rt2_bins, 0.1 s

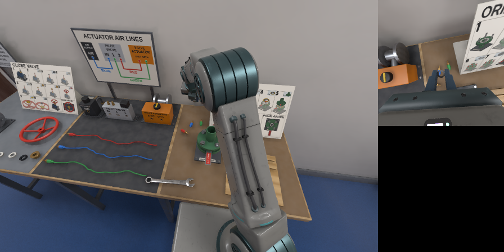R 649 224 219, 43 -4 -90, -11 -99 0, 18. Base. Camera 1 161 741, 65 10 -75, 14 -99 0

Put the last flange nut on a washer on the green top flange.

0 115 119 131 128 128 154 255 128 128 128
